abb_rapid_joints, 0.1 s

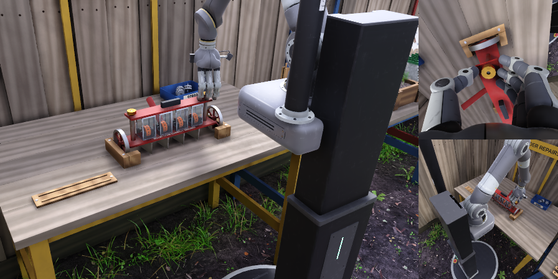R joints 5 34 9 113 -19 39 -163, 554 24 180, 0 0 -100, -96 29 0, 40, tips 0 -33 176, 30 30 178, 0 30 178, -30 30 178. Torso joints 900. Base. Camera -634 756 719, 74 -48 -47, -52 -85 4
MoveAbsJ [4.9,34.0,8.9,113.4,-18.6,38.6,-163.2], vmax, fine, tool0;
g_MoveTo 40.2;
Set_thumb [0.0,-33.0,175.8];
Set_index [30.3,30.3,178.1];
Set_middle [0.0,30.4,178.2];
Set_ring [-30.3,30.4,178.0];
Set_torso [899.7];
Set_base [0.0,0.0,0.0];

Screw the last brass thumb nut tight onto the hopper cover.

MoveAbsJ [4.9,34.0,8.9,113.4,-18.5,38.6,-163.0], vmax, fine, tool0;
g_MoveTo 34.5;
Set_thumb [0.0,-29.1,175.8];
Set_index [30.3,26.3,178.1];
Set_middle [0.0,26.4,178.2];
Set_ring [-30.3,26.4,178.0];
